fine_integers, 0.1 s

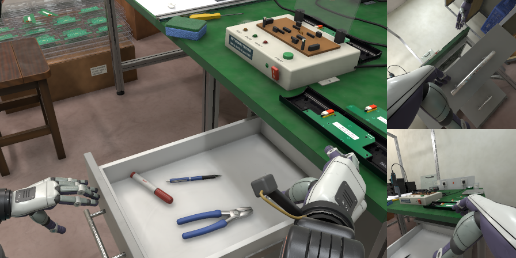R 518 -47 786, 0 80 -60, 90 26 34, 93, tips 15 -10 122, 21 103 119, 4 105 123, -13 105 119, -28 101 98. L 148 206 516, 67 6 -74, -75 3 -67, 93, tips 15 10 122, 21 -103 119, 4 -105 123, -13 -106 119, -28 -102 98. Camera 256 -433 1198, 19 78 -60, 97 -24 0
51848,-4660,78556,-13055,-20702,-10330,9310,1482,-971,12204,2128,10338,11907,393,10506,12291,-1256,10535,11947,-2836,10149,9843,14801,20582,51608,-17663,17781,-6103,9310,1497,983,12198,2127,-10342,11905,396,-10494,12289,-1255,-10561,11937,-2836,-10152,9841

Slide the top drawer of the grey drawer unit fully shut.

51852,-4654,78553,-13055,-20705,-10331,9310,1481,-970,12204,2128,10337,11907,393,10506,12291,-1256,10535,11947,-2836,10149,9843,17329,21210,51585,-17702,17661,-6145,9310,1495,982,12199,2127,-10339,11906,394,-10490,12291,-1257,-10563,11936,-2838,-10150,9843
